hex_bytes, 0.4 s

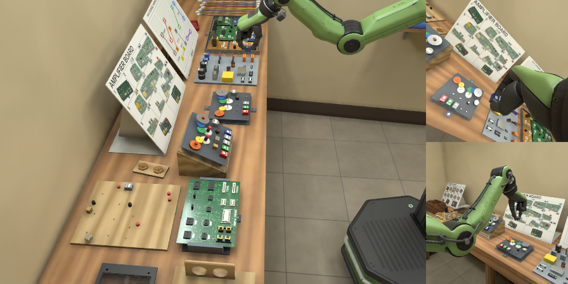R 106 659 1296, 2 99 14, -99 0 13, 8, tips 15 31 124, 15 63 125, 7 45 62, -10 42 56. Base. Camera 894, -1 64 77, 100 2 0

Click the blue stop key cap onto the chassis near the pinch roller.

7F68088D8805804819FFF800800800800800800800800800800800800800800800
